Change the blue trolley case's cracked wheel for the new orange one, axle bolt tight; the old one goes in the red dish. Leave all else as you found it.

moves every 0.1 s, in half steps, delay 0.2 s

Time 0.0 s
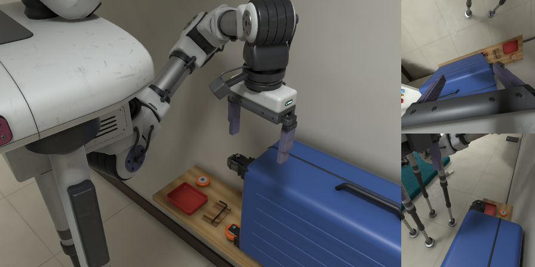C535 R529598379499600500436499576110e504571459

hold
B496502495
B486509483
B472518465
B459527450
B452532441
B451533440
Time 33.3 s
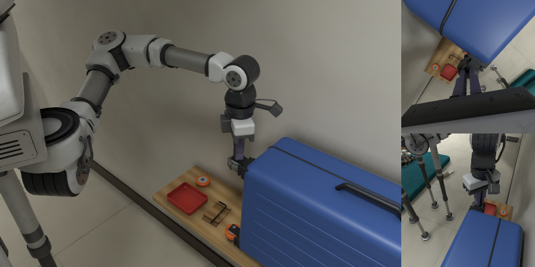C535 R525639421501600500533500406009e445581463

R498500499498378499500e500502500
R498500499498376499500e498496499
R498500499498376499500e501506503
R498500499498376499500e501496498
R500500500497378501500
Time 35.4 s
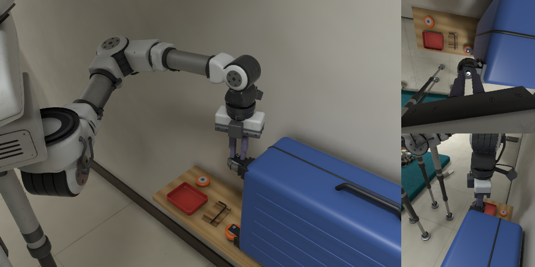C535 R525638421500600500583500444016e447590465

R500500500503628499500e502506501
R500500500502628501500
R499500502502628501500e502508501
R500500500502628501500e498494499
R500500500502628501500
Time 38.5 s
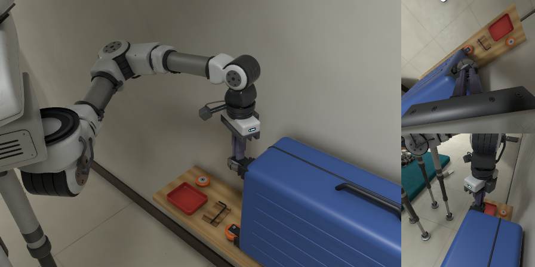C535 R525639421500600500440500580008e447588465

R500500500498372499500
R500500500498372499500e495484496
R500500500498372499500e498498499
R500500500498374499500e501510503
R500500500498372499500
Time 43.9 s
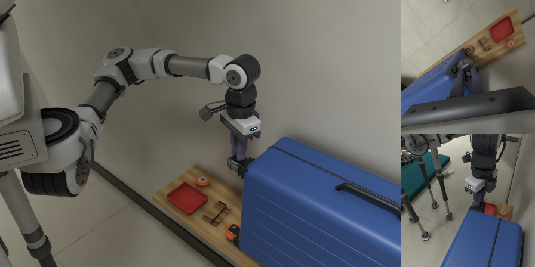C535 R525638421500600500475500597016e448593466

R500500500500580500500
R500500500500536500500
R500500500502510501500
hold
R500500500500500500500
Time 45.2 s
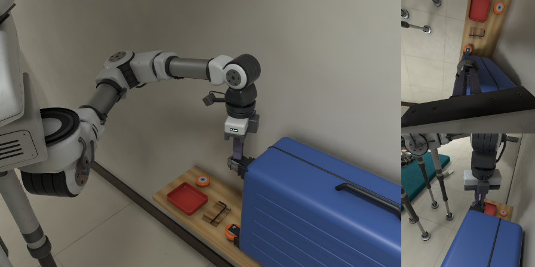C535 R525638421500600500513500599009e449595466

R500500500498372499500
R500500500498372499500
R500500500498372499500e490454489
R500500500498372499500
R500500500498372499500e493468490
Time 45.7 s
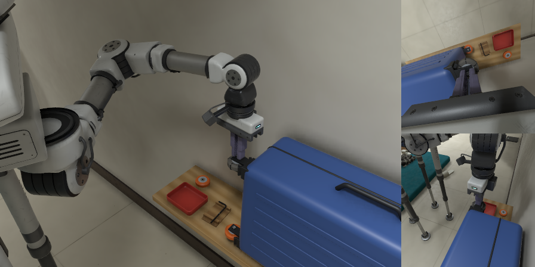C535 R525638421500600500418500557009e446585464

R500500500498372499500e500490496
R500500500498372499500e502504501
R500500500498372499500e501506503
R500500500498372499500e498496499
R500500500498372499500e500502500
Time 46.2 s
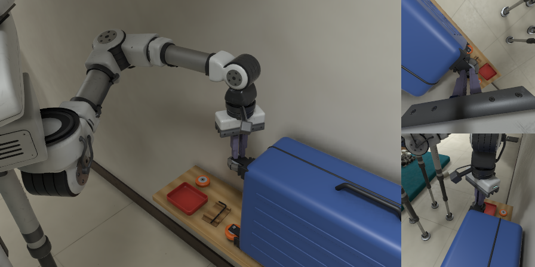C535 R525638421500600500412500452009e446582463

R500500500498372499500
R500500500498372499500e499504502
R500500500498372499500e500500500
R500500500498372499500e503512504
R498500499498372499500e501498498
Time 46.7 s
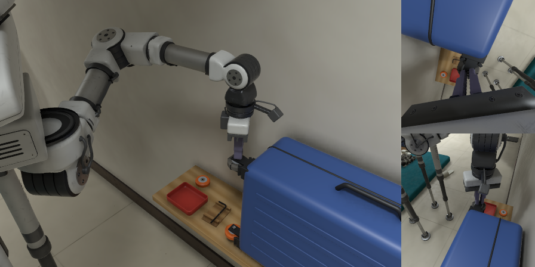C535 R525638421500600500503500400009e445581463

R498500499498372499500e500500500
R498500499498372499500e501496498
R500500500497372501500e502504501
R501500498497372501500e503500499
R501500498498372499500
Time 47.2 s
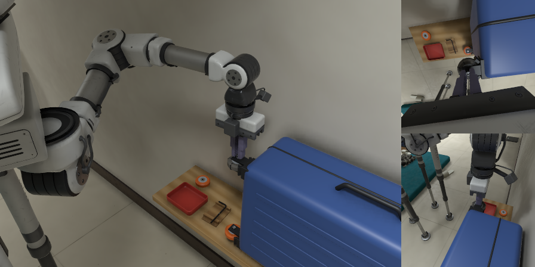C535 R525638421501600500591499458008e445581463

R501500498500374500500e495482496
R500500500498380499510e498498499
R500500500498420499508
R500502500500462500500
hold
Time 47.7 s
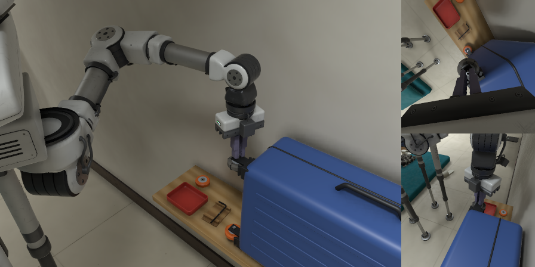C535 R525638421500600500581500558008e445579463

R500500500
hold
hold
hold
hold
hold
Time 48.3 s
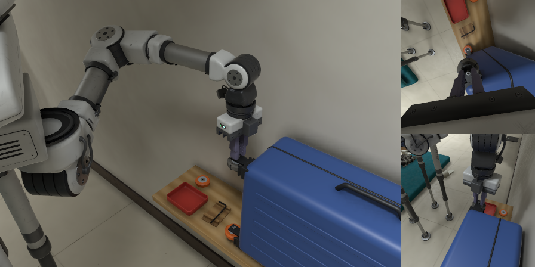C535 R525638421500600500576500565016e445579462

R500500500500550500500
R500500500500598500500e507540514
R501502498500626500500
R501500498502628501500
R500500500502628501500
R500500500502628501500e509542509
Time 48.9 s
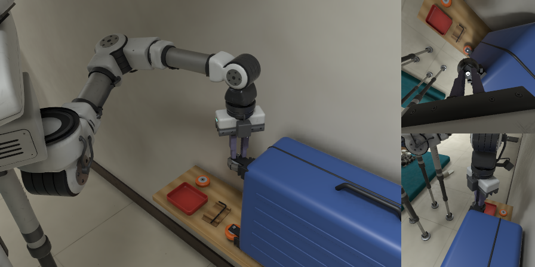C535 R525638420500600500600500495016e447586465

R500502500500628500500
R500500500500628500500
R500498500502628501500e499502502
R500500500503628499500
R500500500503628499500e496488498
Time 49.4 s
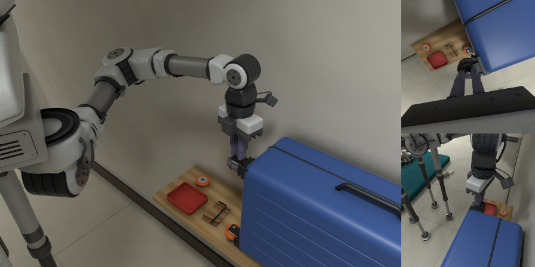C535 R525638420500600499540499408016e449594466

R500502500500628500500e498496499
R500500500502628501500
R498500499502628501500e500500500
R500500500502628501500e500498500
R499498502502628501500
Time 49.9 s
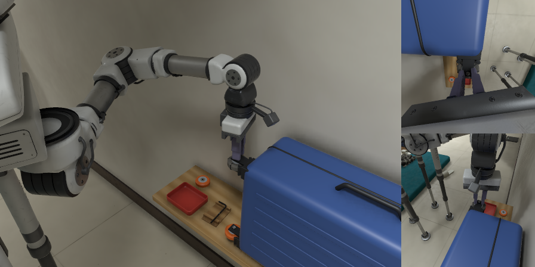C535 R525638420500600500436500423016e448594466

R500500500502628501500e500500500
R500502500502628501500e501496498
R500500500502628501500e498494499
R500500500500628500500e498496499
R502500501502628501500
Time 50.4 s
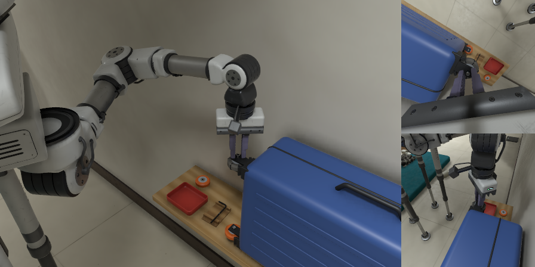C535 R525638420500600500403500522016e448594466

R500500500502628501500e500498500
R501500498502628501500e501494498
R500500500502628501500
R500500500502628501500
R500500500500620500484
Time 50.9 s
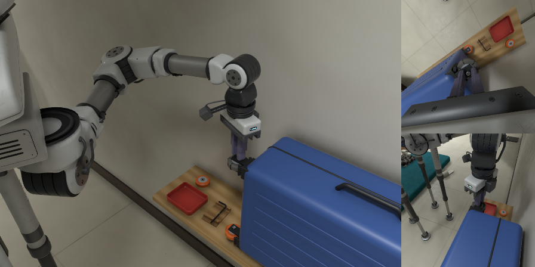C535 R525638420500600500476500597016e449594466

R499500502500580500500
R500500500500536500500
R500500500502510501500
hold
hold
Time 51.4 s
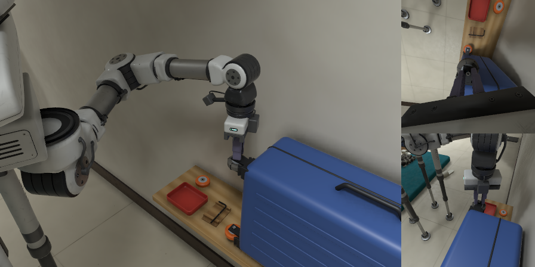C535 R525638421500600499534500594009e450599467

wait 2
R500500500500450500500
R500500500498402499500
R500500500498374499500
R500500500498372499500
R500500500498372499500
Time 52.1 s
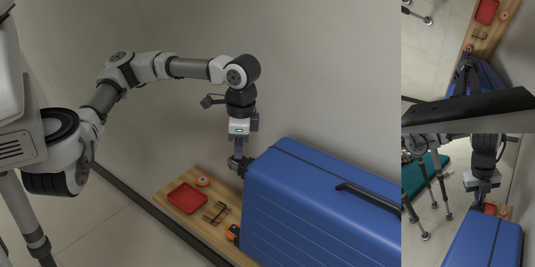C535 R525638421500600500493500600009e449595466

R500500500498372499500
R500500500498372499500e489456490
R501500498498372499500
R501500498498372499500
R501500498498372499500e494476493
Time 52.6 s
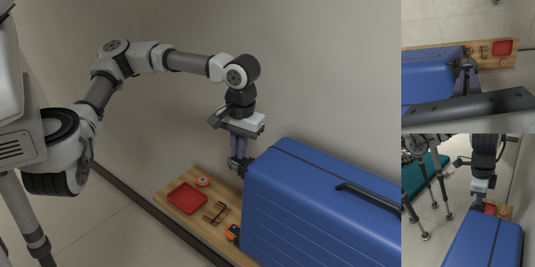C535 R525638421500600500408500538009e446584464

R500500500498372499500e495490497
R500500500498372499500e499506502
R501500498498372499500e499504502
R501500498499372497500e497498501
R501500498499372497500e497500501
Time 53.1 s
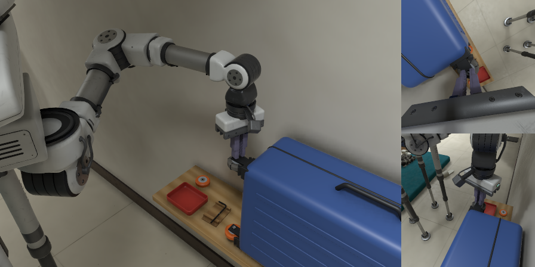C535 R525638421500600500424500435009e446581463

R501500498498372499500e497500501
R501500498498372499500e501508503
R501500498498372499500
R501500498498372499500e498506504
R500500500498372499500
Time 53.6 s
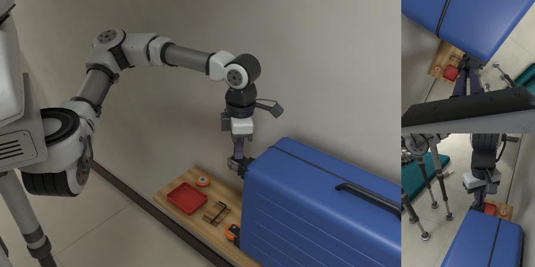C535 R525638421500600500524500403009e446581463

R501500498498372499500e498508504
R501500498498372499500e497500501
R501500498498372499500e500512504
R500500500498372499500e497500501
R500500500498372499500
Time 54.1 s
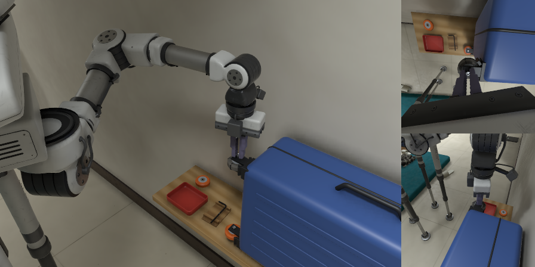C535 R525638421500600500598500478009e446581463

R500500500498380499510
R501500498500420500507
R501500498500464500500
hold
R500500500500498500500
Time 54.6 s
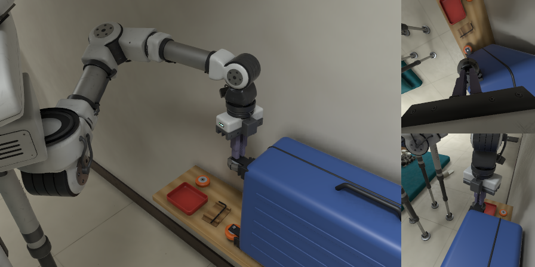C535 R525638421500600500578501563013e445575461

hold
hold
hold
hold
R499500502501544498500e502524510
R499500502501588498500
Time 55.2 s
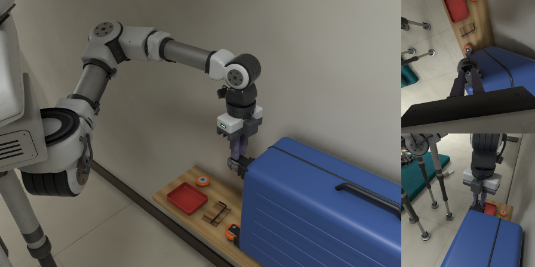C535 R525638420500600500576500565016e445575461

R500500500502612501500
R500500500502614501500
R500500500502614501500
R499500502502614501500e508540511
R500500500502614501500
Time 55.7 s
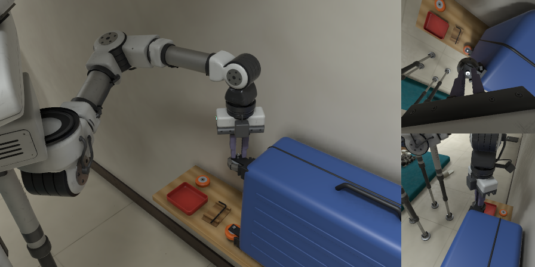C535 R525638421500600500599500483016e446584464

R500500500502606501484
R500500500500572500500
R500500500500534500500
hold
hold
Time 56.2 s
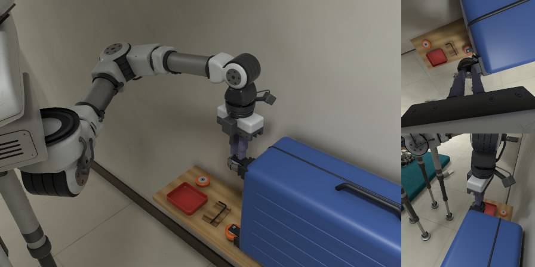C535 R525638421500600500563500422016e448591466

hold
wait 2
R500500500500458500500
R500500500500416500500e495478496
R500498500498392499500
R500498500498390499500
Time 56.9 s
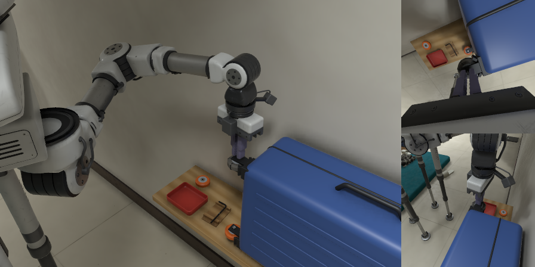C535 R525638421500600500575500434008e447589465

R500496500498390499500
R500496500500390500500
R501494498498390499500e493462488
R501494498498396499500
R501494498498430499500
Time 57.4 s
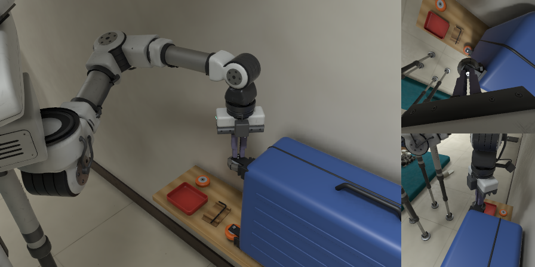C535 R525638421500600500597500523008e445580463

R500498500500468500500
hold
hold
R498500499500500500500
hold
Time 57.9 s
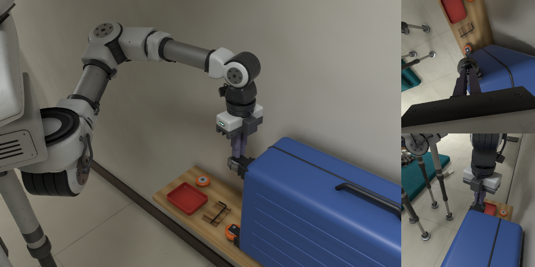C535 R525637421500600500580500560008e444576461

R500500500
R500492500
R500476500
R500464500500506500500
R500458500500516500500
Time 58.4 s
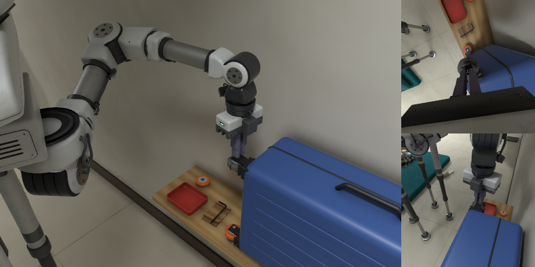C535 R525636420500600500580500560008e444575461

R503462499500532500500
R508466497502550501500
R524478491502570501500e534522503
R543488483502588501500e559534501
R559498477500602500500
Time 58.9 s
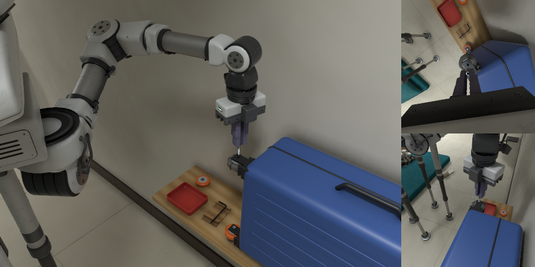C535 R526627420500600500593500537008e447575461

R567500474500610500500
R565502475500608500500
R561500478503602499500
R549504481503582499500
R530508488501552498500
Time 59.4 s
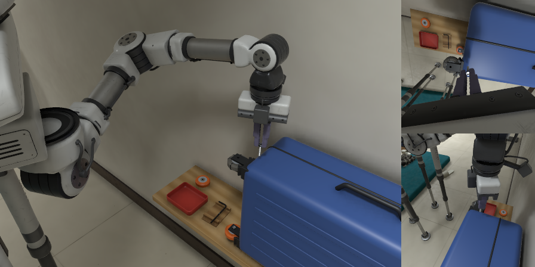C535 R541626415499600499588500452008e465584458

R513510495500526500500
R504504500
hold
hold
hold
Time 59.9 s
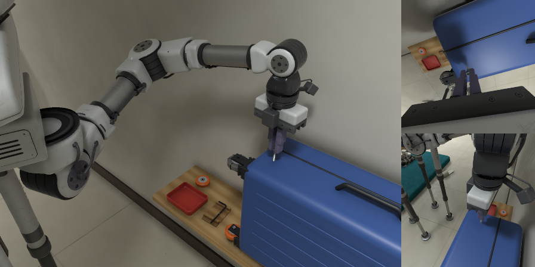C535 R546627412500600500567500426008e470586456

R500502500
R500504500
R500506500
R500506500
R500506500
R500506500
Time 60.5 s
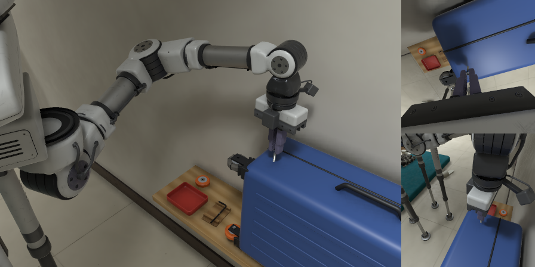C535 R546628412500600500567500426008e470586456

R500506500
R500508500
R500508500
R500500500
hold
hold
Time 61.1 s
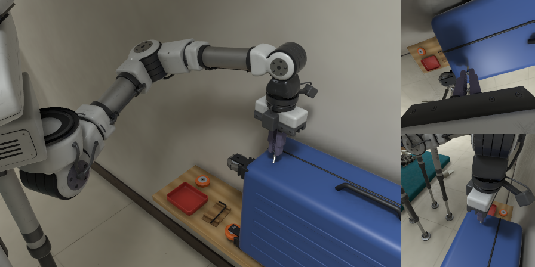C535 R546629412500600500567500426008e470586457

hold
hold
hold
hold
R500502500501500498516
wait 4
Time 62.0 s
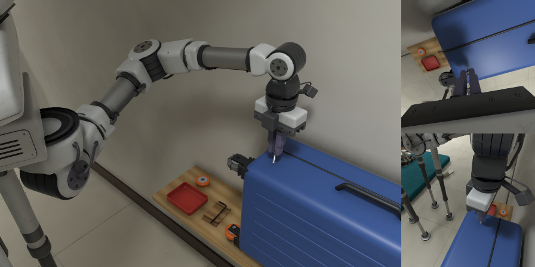C535 R546629412500600500567500426008e469586457

hold
hold
hold
hold
hold
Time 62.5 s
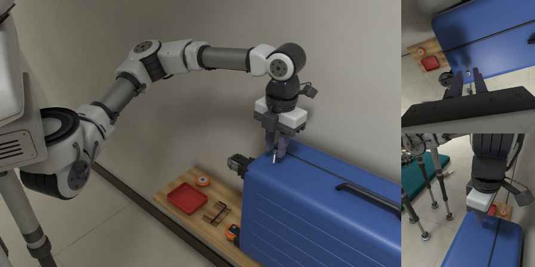C535 R546629412500600500567500426024e469587457

R500486500500500500540
R499476502500504500540
R489478504500520500540
R474492508500540500540
R456506515500568500540e459506521
R441512521500592500527e443506526
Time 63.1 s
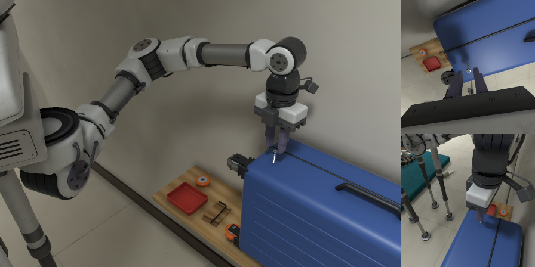C535 R545626413501600500560500420039e468586457

R432516523501606503500e435512529
R432518523502610501500e433506524
R444530520500608500500e443520522
R458536518500602500500e454520518
R474544514499586502500e468514512
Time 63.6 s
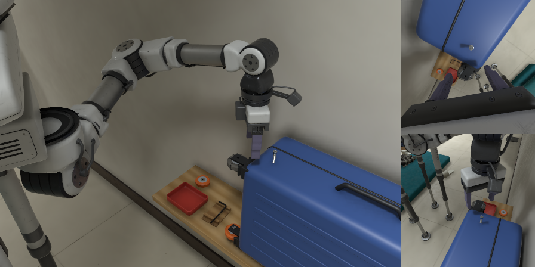C535 R530629418501600500482500402073e452588464

R486544511502564501500
R493546506502536501500
R499546502500516500500
R500542500
R500532500500500500460
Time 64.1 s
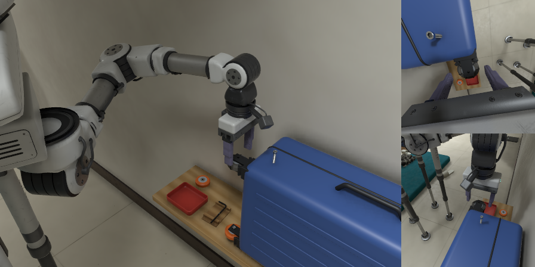C535 R525640421500600499432500426073e448594466

R500518500500498500460
R500506500500500500460
hold
R500500500500500500460
R500500500500500500460
